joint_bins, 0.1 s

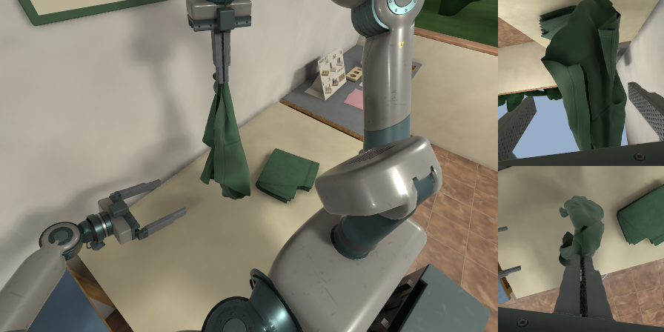R joints 152 10 -123 72 -28 98 62, 520 -49 668, 0 0 -100, -24 -97 0, 4. L joints 82 77 -85 124 151 -41 109, 479 189 374, 9 -95 -31, 100 10 0, 128. Torso joints 765. Base. Camera 58 263 955, 48 -45 -75, -64 -77 5

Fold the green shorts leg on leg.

128 129 129 128 128 128 137 0 127 127 128 128 127 129 128 255 128 128 128 128
